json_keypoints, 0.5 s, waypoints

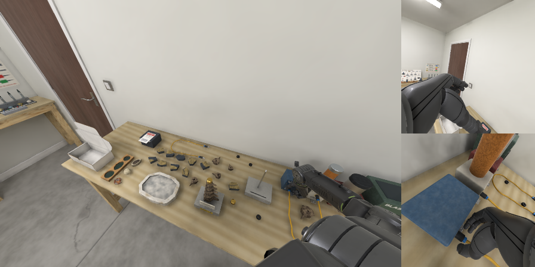R 279 -646 892, 38 15 -91, -67 -64 -38, 30, tips 13 18 104, 20 61 105, 5 61 105, -9 34 54, -18 32 50. L 484 252 1573, 52 -68 -53, -86 -43 -29, 81, tips 13 10 103, 18 -89 104, 3 -89 105, -11 -90 102, -24 -88 86. Base. Head -24 38. Camera 131 -36 1597, 71 -32 -62, -41 -91 0
{"right": {"points": [233.6, -663.4, 1001.4, 296.1, -629.9, 901.5, 262.8, -661.7, 882.4], "thumb": [12.7, 18.3, 104.2], "index": [19.7, 60.8, 104.7], "middle": [5.4, 60.6, 105.1], "ring": [-8.6, 34.4, 54.2], "little": [-18.0, 32.5, 49.8]}, "left": {"points": [422.0, 333.1, 1636.4, 440.9, 230.5, 1558.7, 527.0, 273.4, 1588.1], "thumb": [12.6, 10.3, 103.3], "index": [17.8, -89.0, 104.3], "middle": [3.4, -89.5, 105.3], "ring": [-10.6, -90.1, 102.1], "little": [-23.6, -87.9, 85.7]}, "base": [0.0, 0.0, 0.000], "head": [-0.423, 0.670]}

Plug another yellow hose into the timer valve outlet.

{"right": {"points": [208.9, -606.2, 1040.9, 274.8, -585.1, 939.7, 250.2, -626.7, 927.4], "thumb": [12.7, 17.9, 104.1], "index": [20.5, 61.5, 104.8], "middle": [5.4, 60.7, 105.1], "ring": [-8.6, 33.3, 55.6], "little": [-17.3, 32.7, 49.8]}, "left": {"points": [420.9, 333.1, 1636.7, 439.8, 230.4, 1559.0, 525.9, 273.3, 1588.5]}, "base": [0.2, -0.1, 0.000]}
